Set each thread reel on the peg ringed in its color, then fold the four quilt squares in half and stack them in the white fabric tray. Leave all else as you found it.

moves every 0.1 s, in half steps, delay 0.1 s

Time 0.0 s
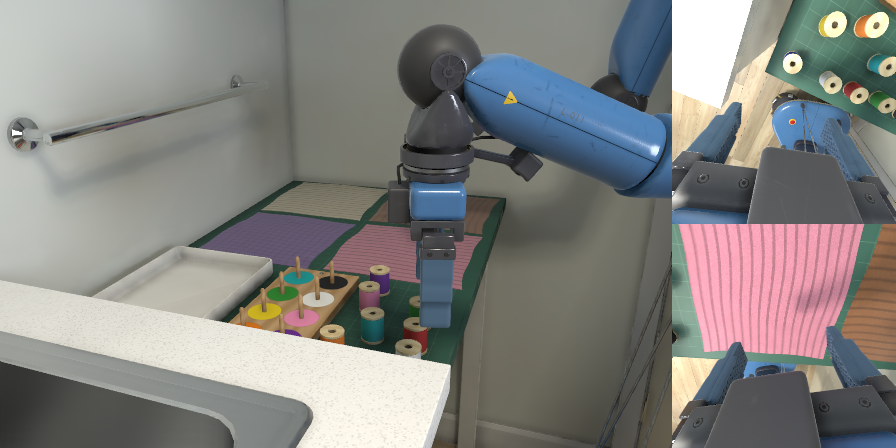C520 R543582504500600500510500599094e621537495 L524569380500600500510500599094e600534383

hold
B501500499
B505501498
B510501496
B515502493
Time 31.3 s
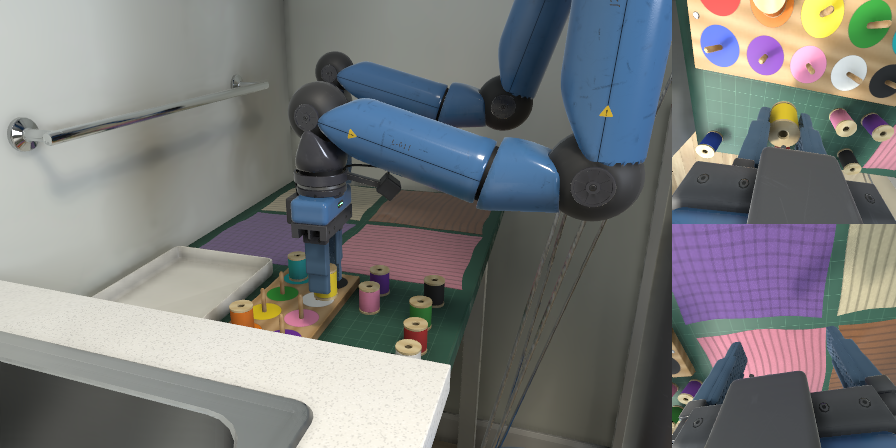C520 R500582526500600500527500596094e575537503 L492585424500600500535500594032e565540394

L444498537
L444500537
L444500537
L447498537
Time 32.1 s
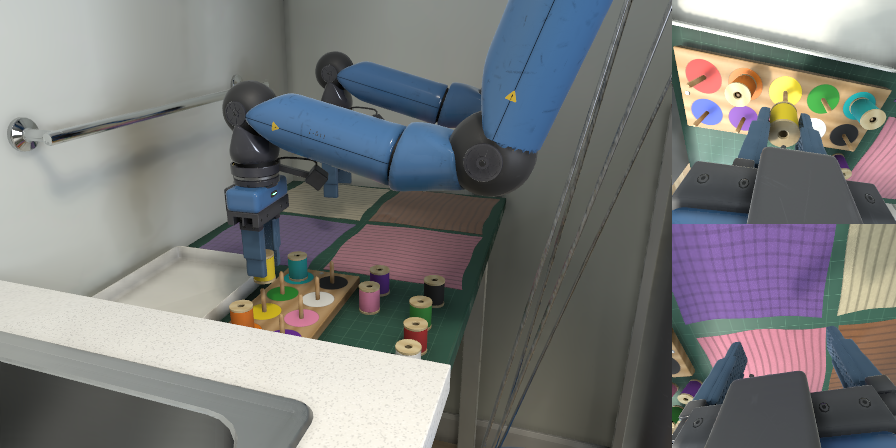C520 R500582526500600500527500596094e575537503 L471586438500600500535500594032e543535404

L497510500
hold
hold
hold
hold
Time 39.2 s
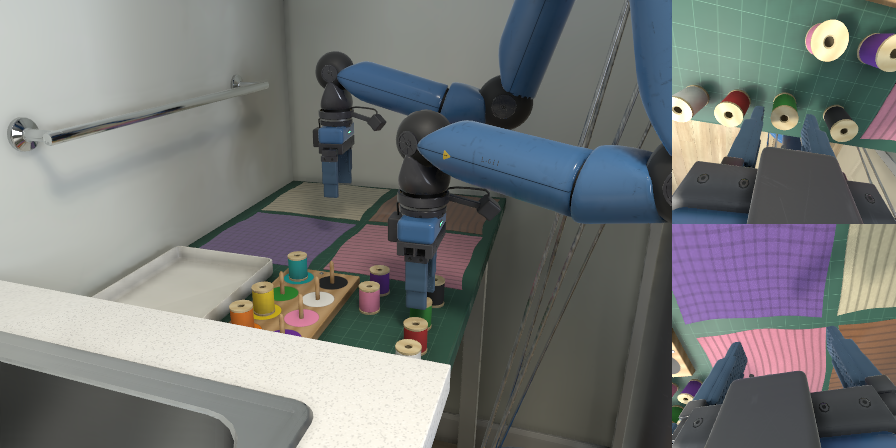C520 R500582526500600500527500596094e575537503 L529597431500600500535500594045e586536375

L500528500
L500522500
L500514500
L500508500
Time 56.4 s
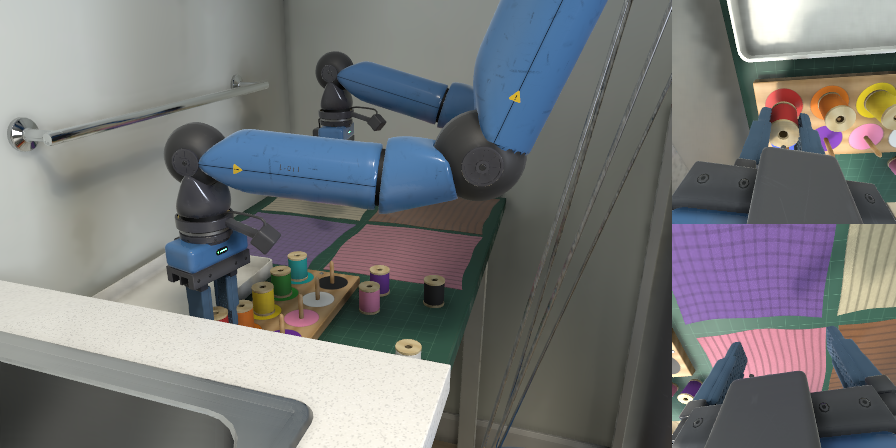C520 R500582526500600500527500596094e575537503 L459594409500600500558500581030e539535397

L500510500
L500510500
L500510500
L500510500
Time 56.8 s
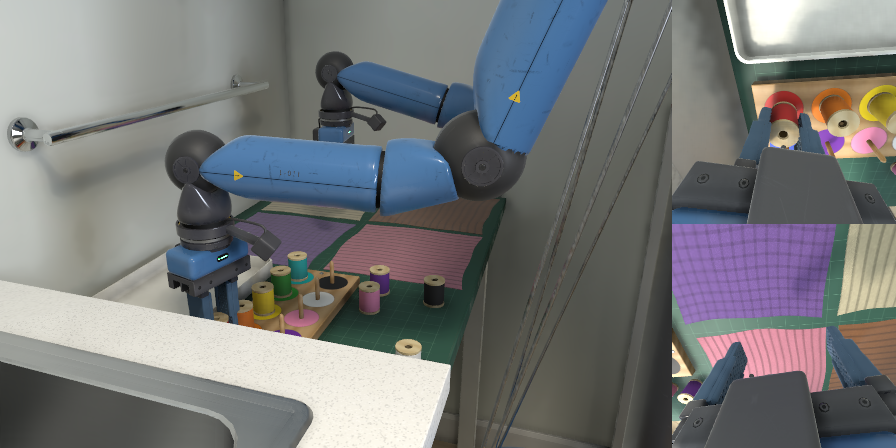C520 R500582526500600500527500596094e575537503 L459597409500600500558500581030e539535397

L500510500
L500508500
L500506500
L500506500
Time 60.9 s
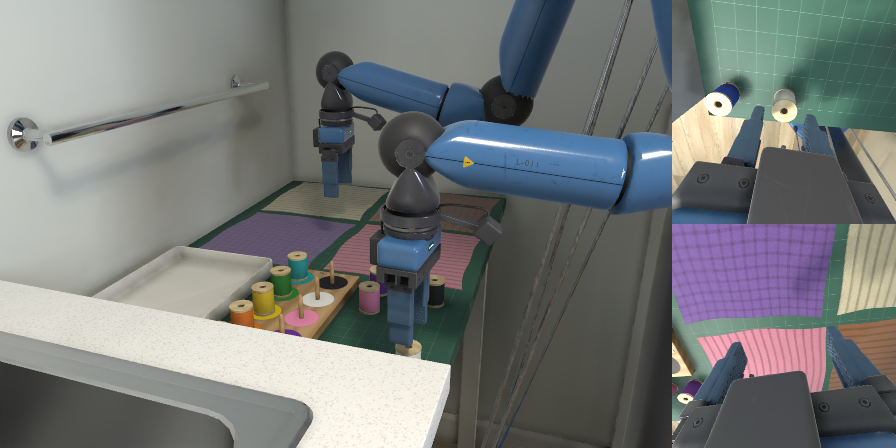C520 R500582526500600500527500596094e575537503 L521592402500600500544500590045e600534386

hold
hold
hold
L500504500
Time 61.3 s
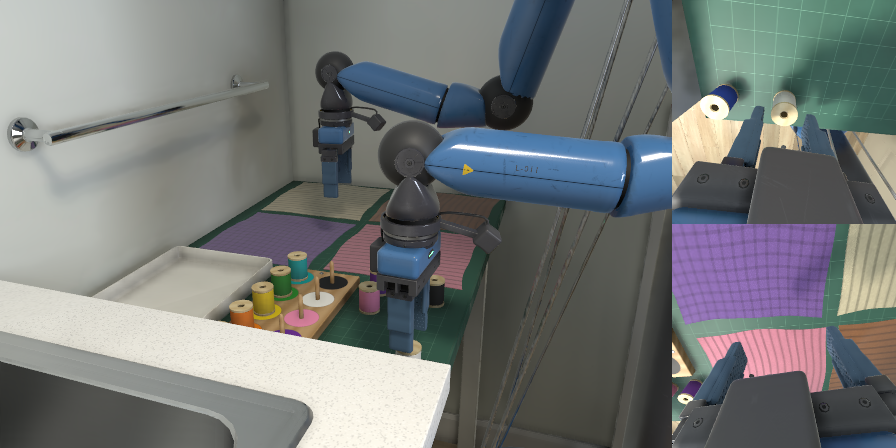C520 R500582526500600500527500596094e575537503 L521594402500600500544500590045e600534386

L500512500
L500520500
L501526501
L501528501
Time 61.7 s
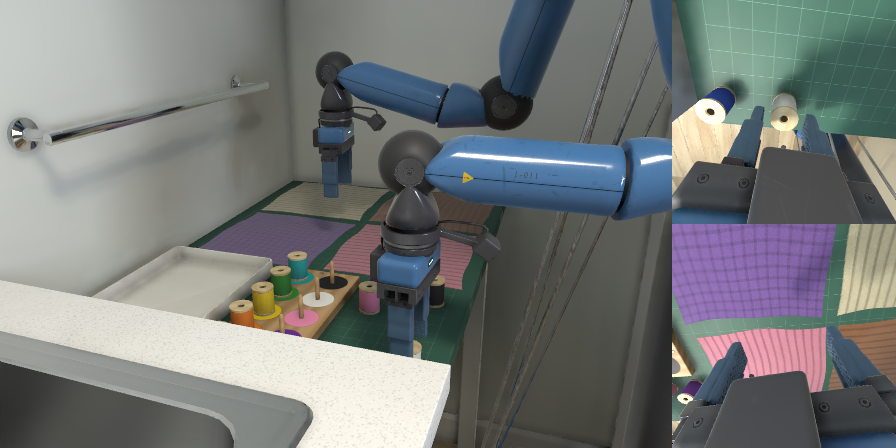C520 R500582526500600500527500596094e575537503 L521598402500600500544500590045e600534386

L500528500
L500522500
L500514500
L500506500
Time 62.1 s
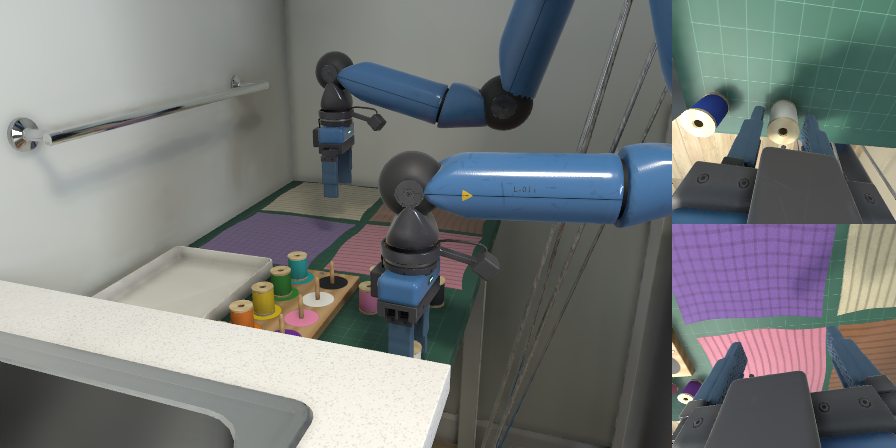C520 R500582526500600500527500596094e575537503 L521603402500600500544500590045e599534386

hold
hold
L500500500500500500482
hold
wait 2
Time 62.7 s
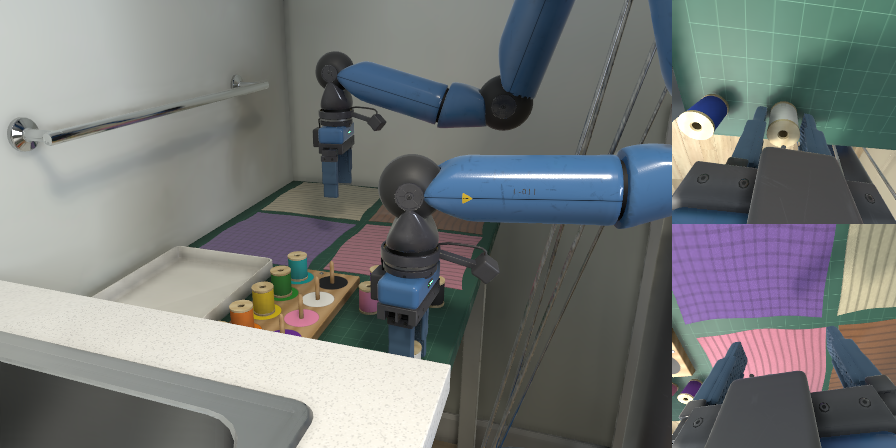C520 R500582526500600500527500596094e575537503 L521603402500600500544500590032e599534386

hold
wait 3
L500490500
L500480500
L500466500
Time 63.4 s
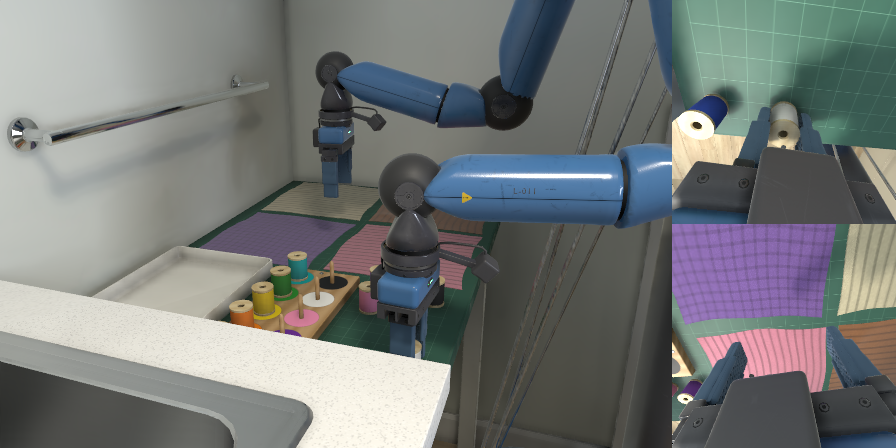C520 R500582526500600500527500596094e575537503 L521602402500600500544500590032e599534386

L501456501
L501446501
L498442504
L488448516
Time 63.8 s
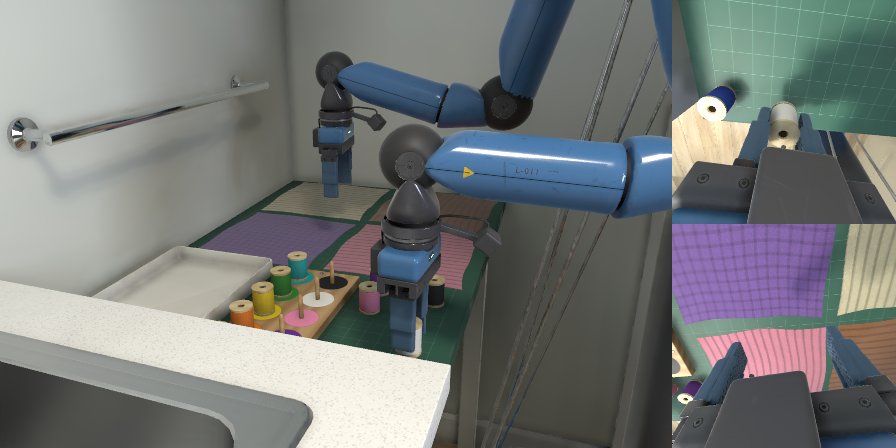C520 R500582526500600500527500596094e575537503 L521591402500600500543500590032e600534386

L479462533
L468480545
L463494552
L463500555
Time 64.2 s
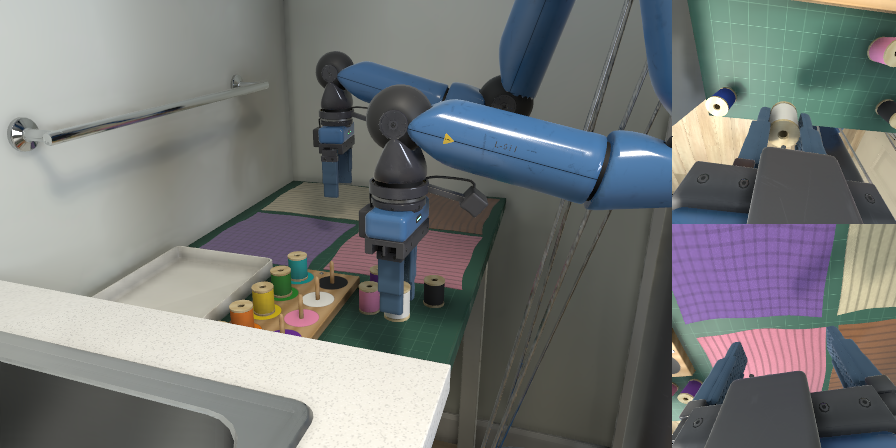C520 R500582526500600500527500596094e575537503 L516584410500600500544500590032e589537385

L465500553
L465498553
L465498553
L465500553
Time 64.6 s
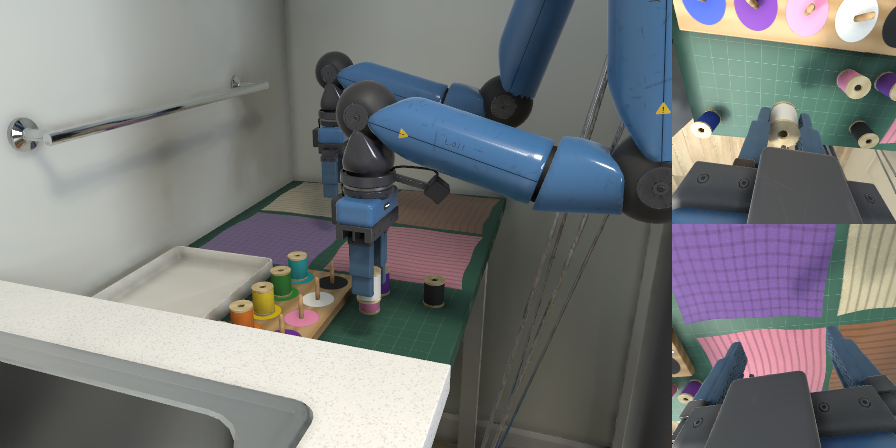C520 R500582526500600500527500596094e575537503 L508584422500600500544500590032e577539388

L463500555
L463500555
L465498553
L465498553
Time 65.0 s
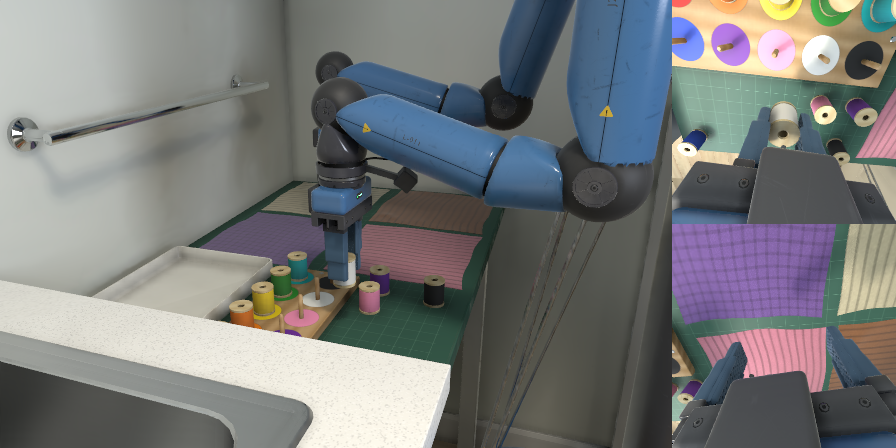C520 R500582526500600500527500596094e575537503 L500585434500600500544500590032e566540394

L465500553
L469502547
L475506538
L485512522
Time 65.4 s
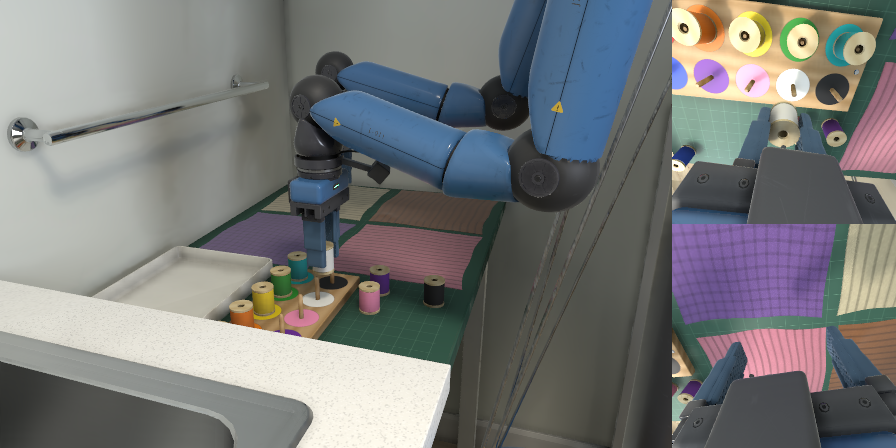C520 R500582526500600500527500596094e575537503 L493585445500600500544500590032e557539400

L494514508
L500508503
L500502500
hold
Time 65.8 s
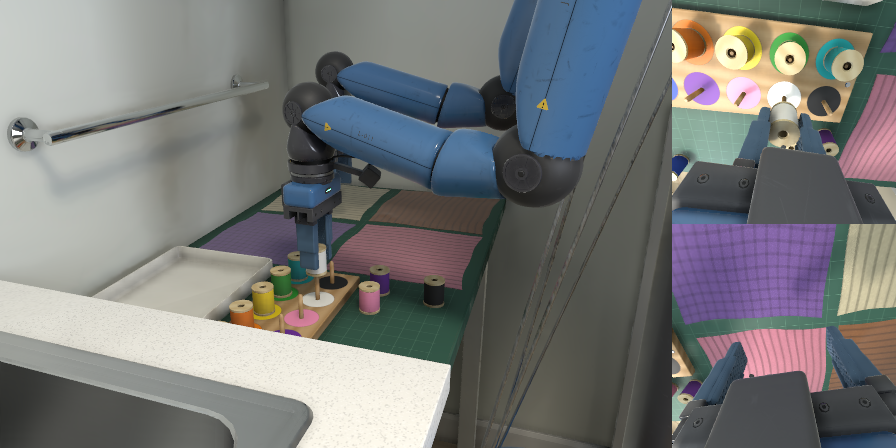C520 R500582526500600500527500596094e575537503 L491587447500600500544500590032e556538401

hold
hold
L500502500
hold
L500504500499500501500
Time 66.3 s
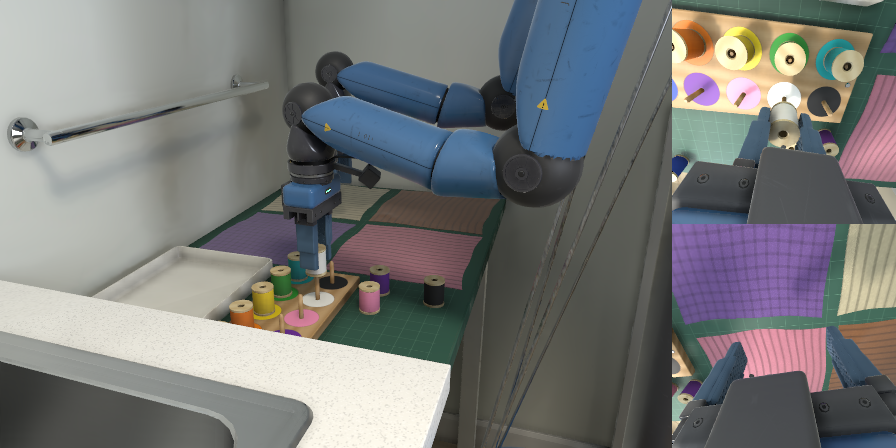C520 R500582526500600500527500596094e575537503 L491588447500600500544500590032e556538401

L501506501
L503508500
L501510499
L499510499
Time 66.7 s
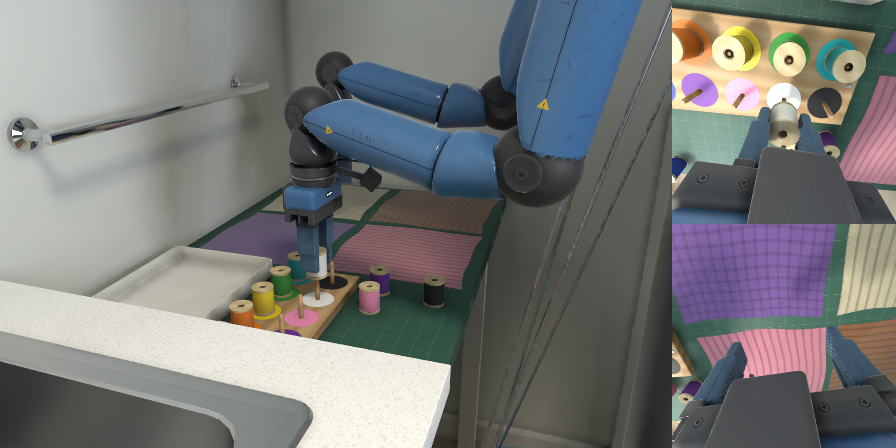C520 R500582526500600500527500596094e575537503 L491589447500600499544501590032e556538401

L499510499
L500510500
L500510500
L500510500
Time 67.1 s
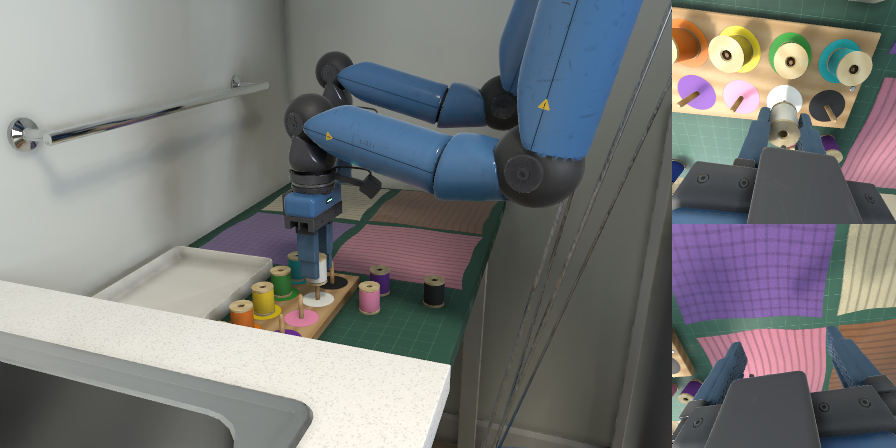C520 R500582526500600500527500596094e575537503 L491592447500600499544501590032e556538401

L500510500
L500510500
L500510500
L500510500
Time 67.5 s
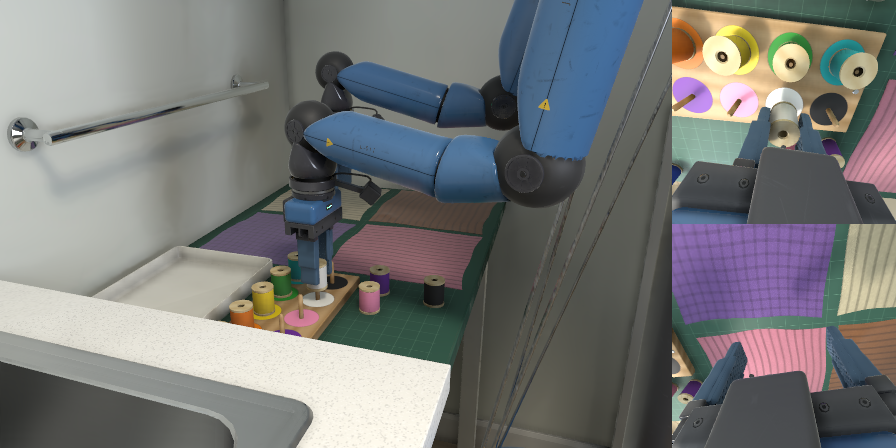C520 R500582526500600500527500596094e575537503 L491594447500600499544501590032e556538401

L501510499
L501510499
L500510500
L500510500
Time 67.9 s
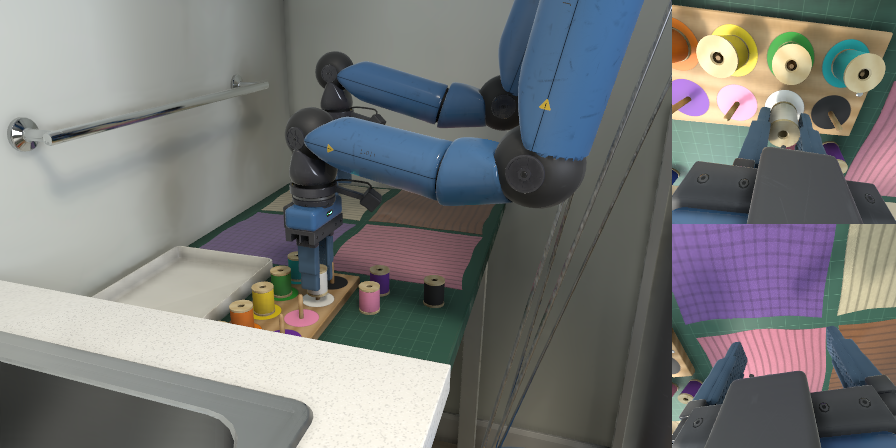C520 R500582526500600500527500596094e575537503 L491597447500600499544501590032e556538401

L500508500
L500508500
L500508500
hold
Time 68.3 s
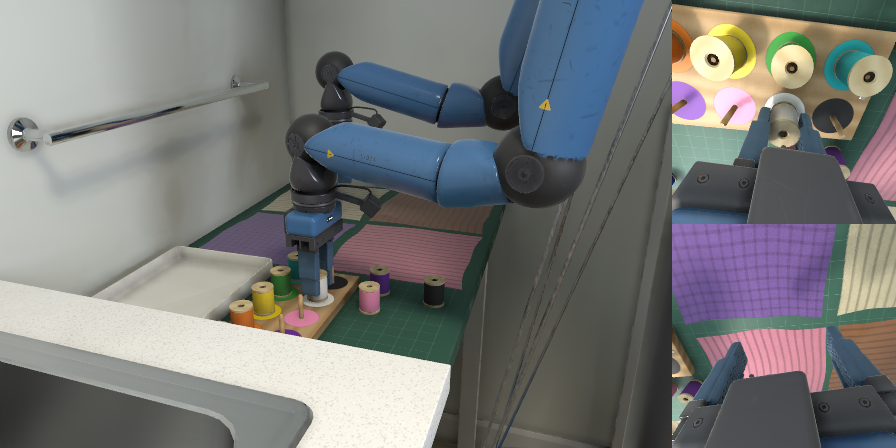C520 R500582526500600500527500596094e575537503 L491599447500600499544501590032e556538401

L500502500
hold
hold
L500502500500500500513
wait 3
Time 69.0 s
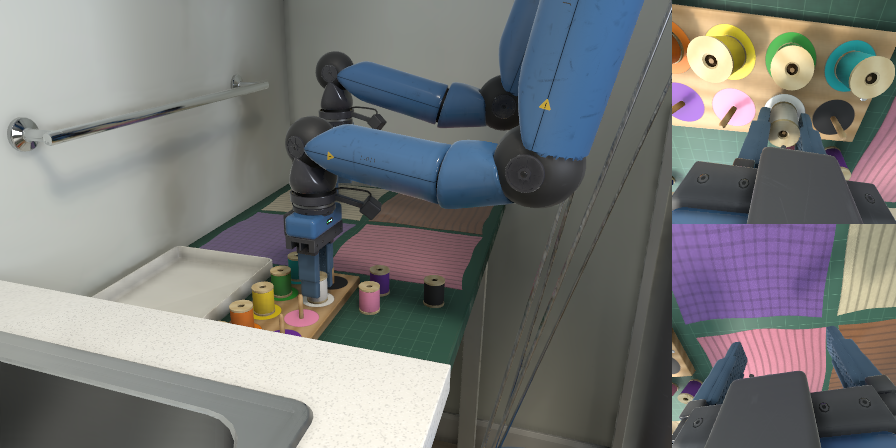C520 R500582526500600500527500596094e575537503 L491599447500600500544501590037e556538401

hold
hold
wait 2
L500490500
L500480500
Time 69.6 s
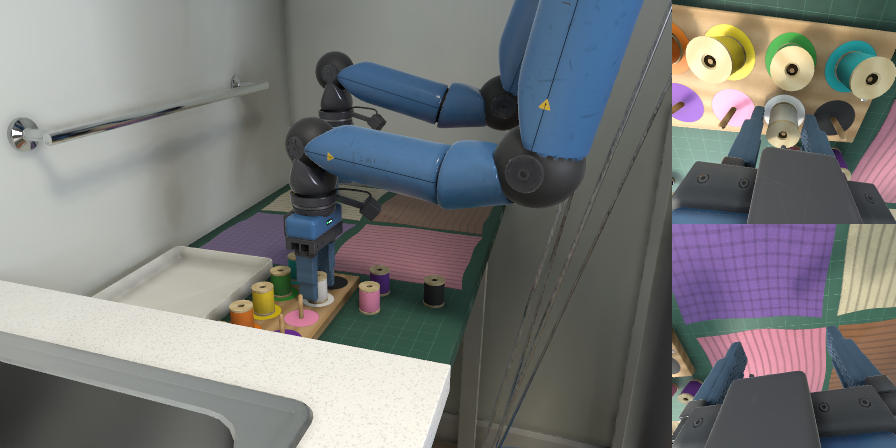C520 R500582526500600500527500596094e575537503 L491599447500600499544501590045e556538401

L500466500
L504456499
L517452501
L531456502500498500500
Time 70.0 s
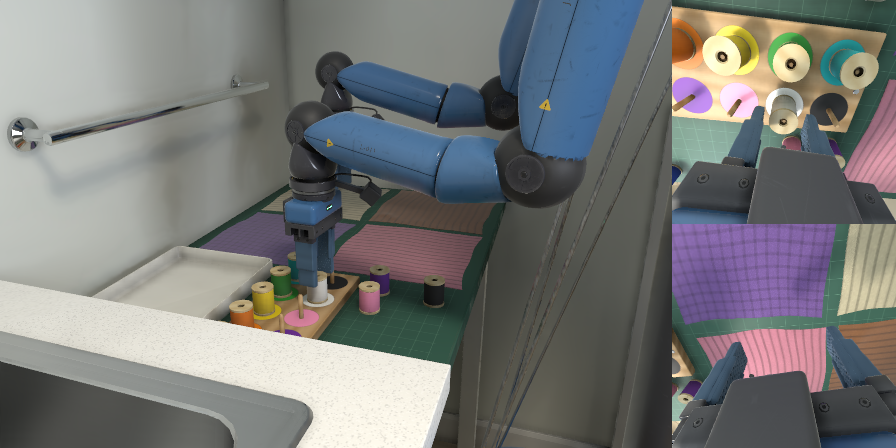C520 R500582526500600500527500596094e575537503 L492591447499600500544501590045e557539400

L550474501
L564494502499496499500
L569502502
L568504503501496499500
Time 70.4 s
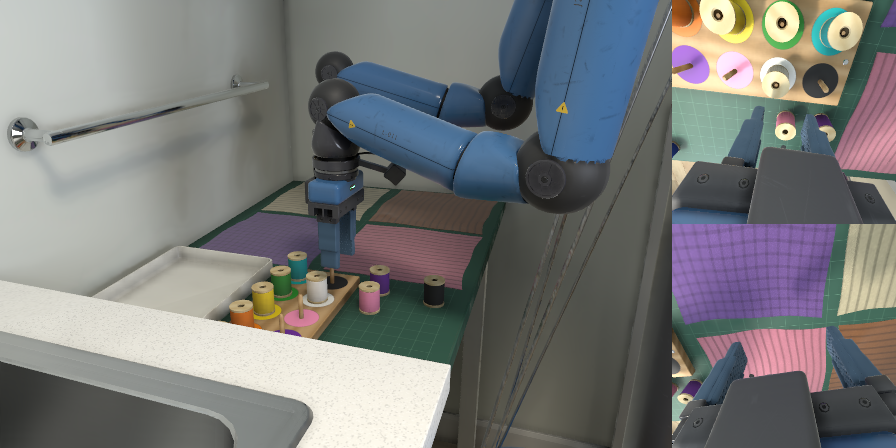C520 R500582526500600500527500596094e575537503 L503587447499600499541501591045e565540395

L568504503501496499500
L569502502500496500500
L568502501500496500500
L566502502501496499500
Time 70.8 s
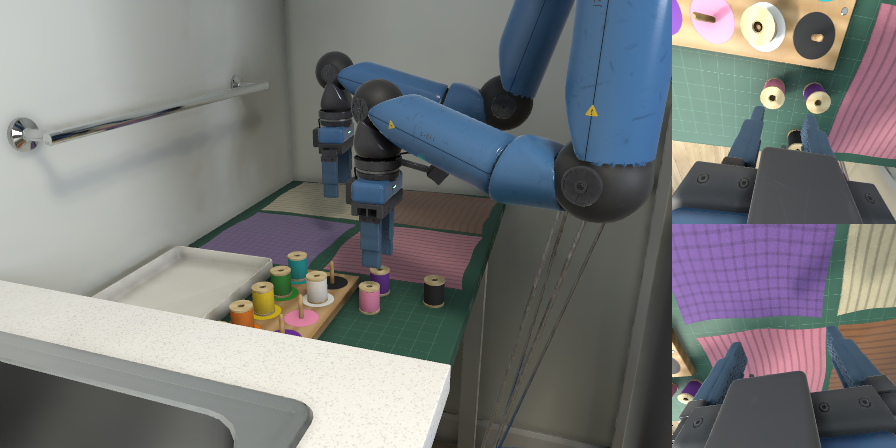C520 R500582526500600500527500596094e575537503 L519587448499600499539501592045e572539388

L568502503
L566506502500496497500
L555514501
L540522502
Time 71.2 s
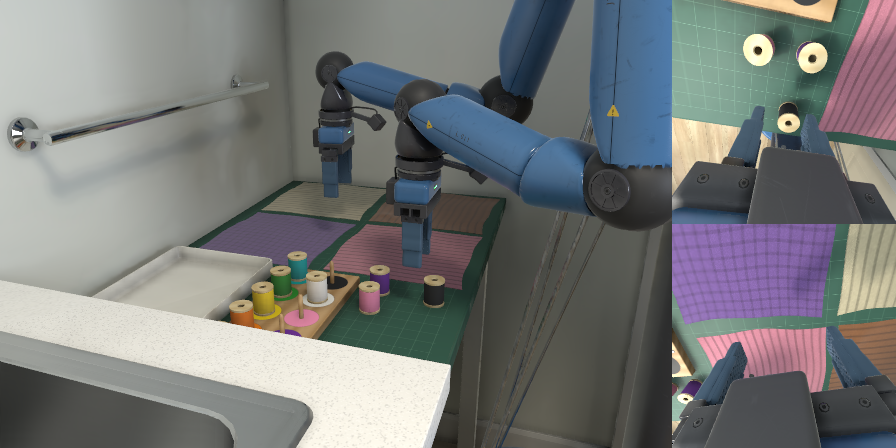C520 R500582526500600500527500596094e575537503 L533589449500600500536500593045e575539381

L523524501
L508522500
L500512500
hold
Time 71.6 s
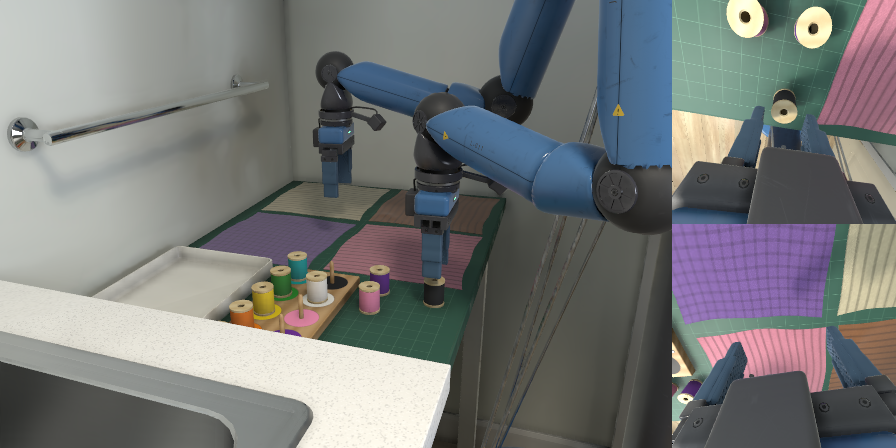C520 R500582526500600500527500596094e575537503 L537593449500600500536500593045e575538379

L500500500
hold
hold
L500506500
L500512500501498501500
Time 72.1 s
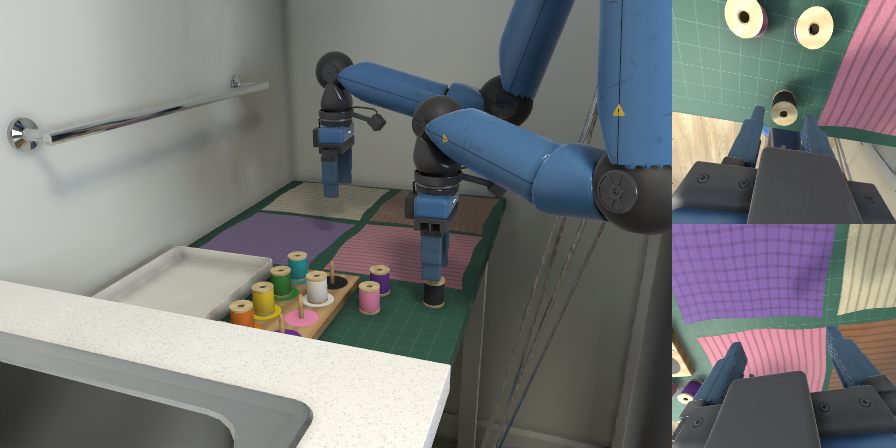C520 R500582526500600500527500596094e575537503 L537594449501600500536500593045e575538379

L500520500
L500526500
L500530500
L501528501
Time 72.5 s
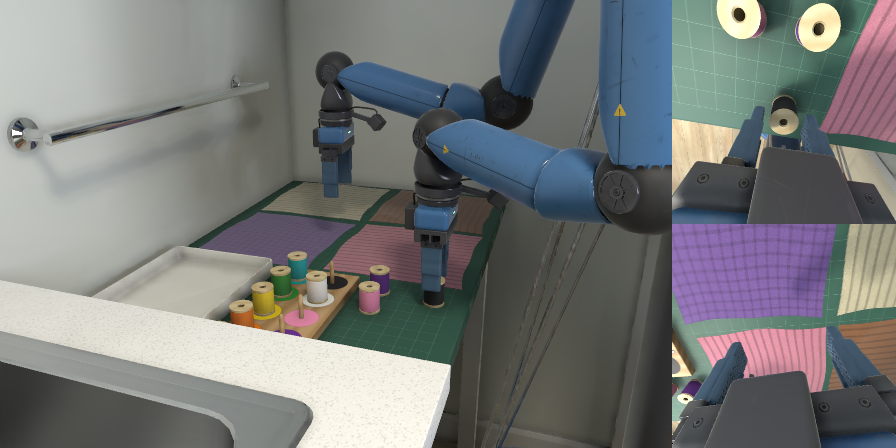C520 R500582526500600500527500596094e575537503 L537600449500600500535500594045e576538379

L501522501
L500516500
hold
hold
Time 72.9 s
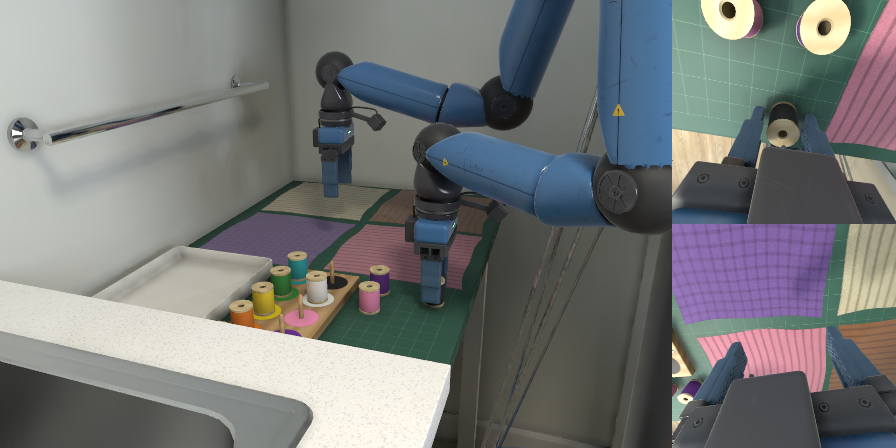C520 R500582526500600500527500596094e575537503 L537603449500600500535500594045e575538379

hold
L500500500500500500482
hold
hold
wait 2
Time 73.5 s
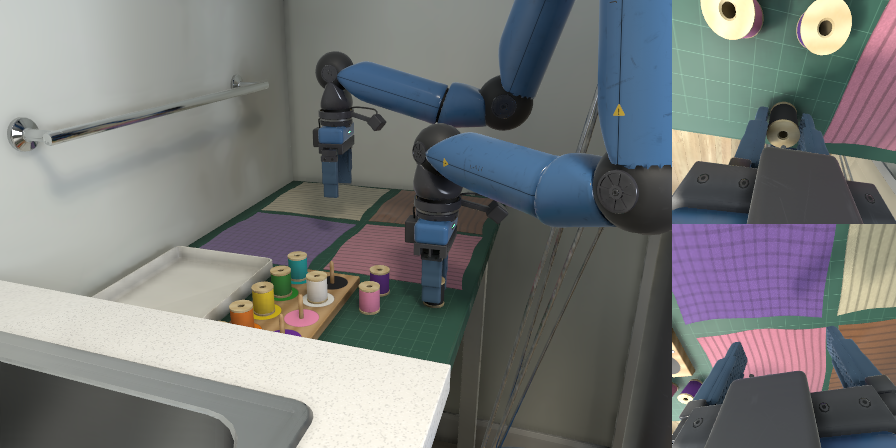C520 R500582526500600500527500596094e575537503 L537603449500600500535500594032e575538379

hold
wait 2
L500490500
L500478500
L500466500
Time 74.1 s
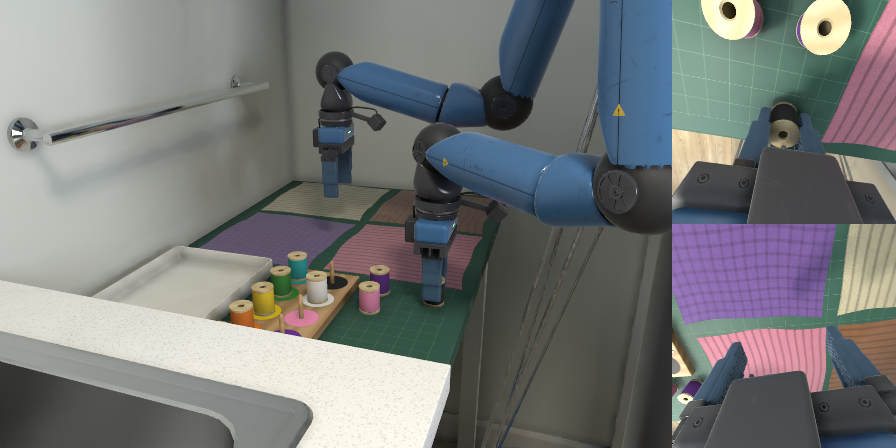C520 R500582526500600500527500596094e575537503 L537602449500600500535500594031e576538379

L500454500
L500444500
L496438501
L477448507
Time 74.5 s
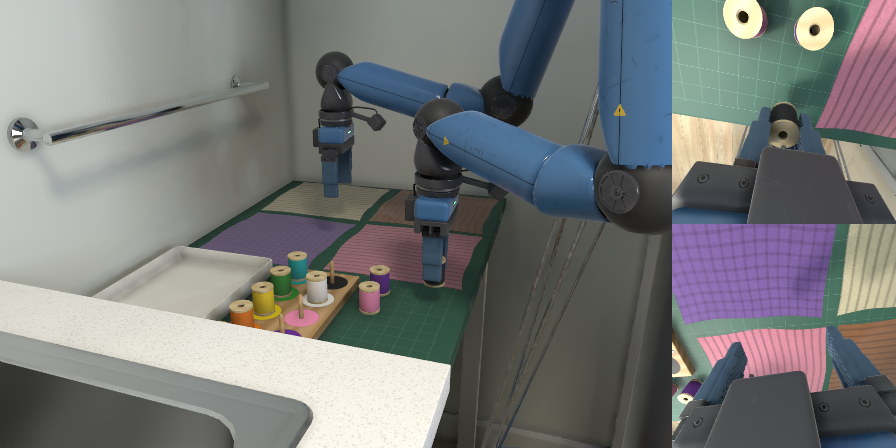C520 R500582526500600500527500596094e575537503 L537591449500600501535500594031e575538379

L458464513
L444482518
L437494519
L435500521
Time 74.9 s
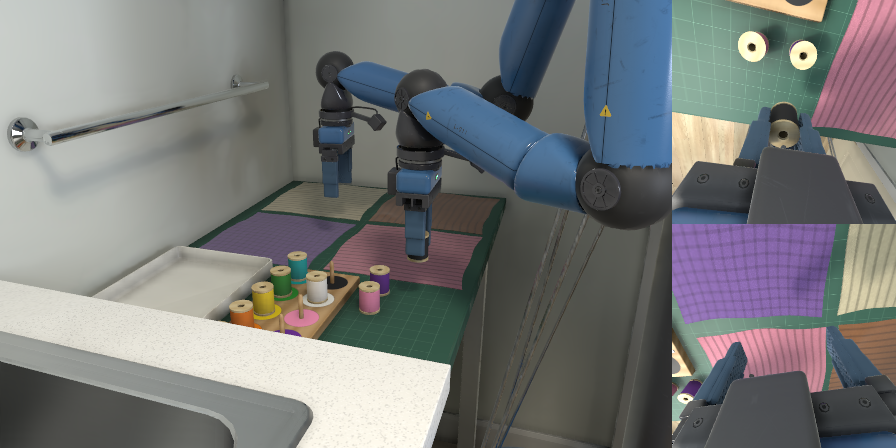C520 R500582526500600500527500596094e575537503 L527584452500600500535499594031e571539388

L435500521
L435498521
L435498521
L435500518499500501500
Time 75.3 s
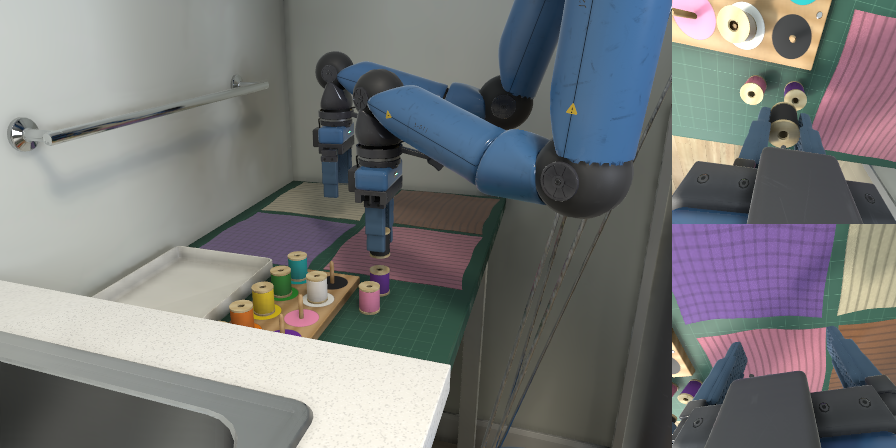C520 R500582526500600500527500596094e575537503 L513584457500600500535500594031e563539398

L437500519
L444502518
L454504515
L473510509
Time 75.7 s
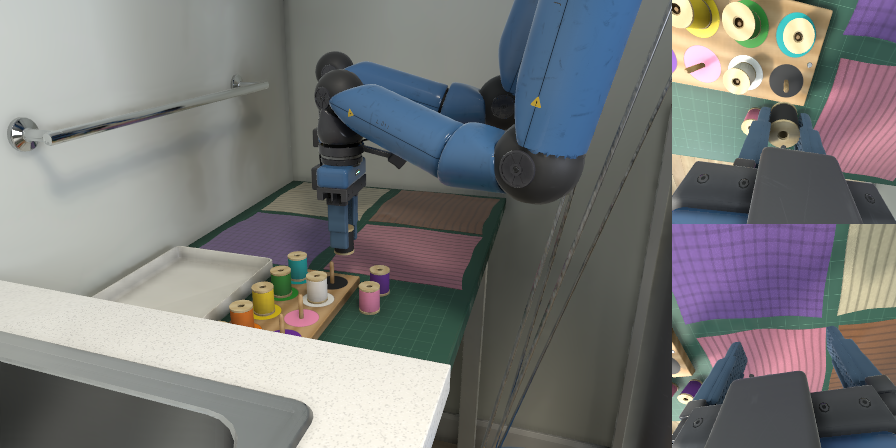C520 R500582526500600500527500596094e575537503 L499585461500600500535500594031e555538406

L489514502
L497510500
hold
hold
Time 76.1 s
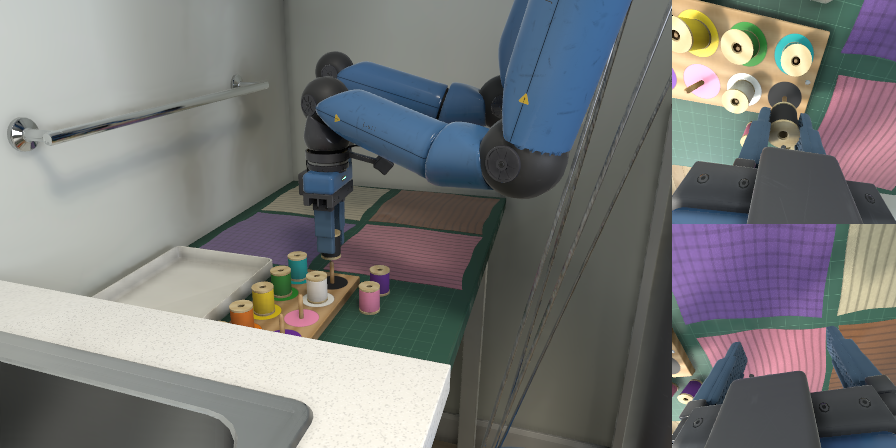C520 R500582526500600500527500596094e575537503 L497587461500600500535500594031e554537406

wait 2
L501500501
L501502501
L500504500
L500506500
